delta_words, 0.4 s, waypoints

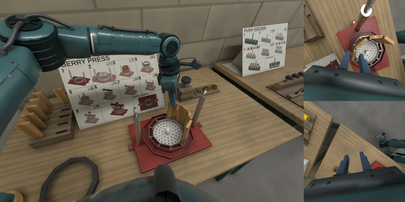R 526 207 302, 0 100 0, -39 0 -92, 33. L 86 337 370, 21 98 -6, -27 0 -96, 27. Base. Head 5 43. Camera 491, 0 68 73, 100 0 0

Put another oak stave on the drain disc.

R right 0 L left 73 up 49 near 13 tipaway 1 ccw 5 tipleft 5
